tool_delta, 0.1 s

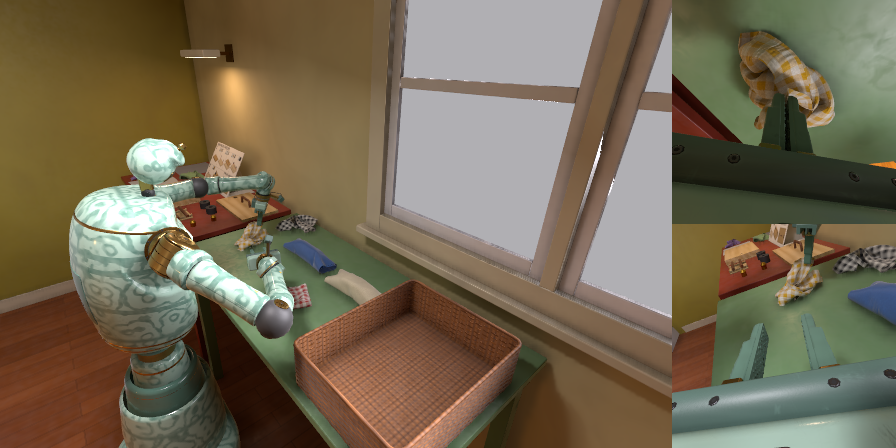R -290 666 1169, -38 18 91, 92 1 39, 36. L -363 719 1538, -21 98 2, 3 3 -100, 2. Base. Camera 819, 0 43 90, 100 0 0

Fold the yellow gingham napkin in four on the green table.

R500500500 L489505468500516493498 B500500500
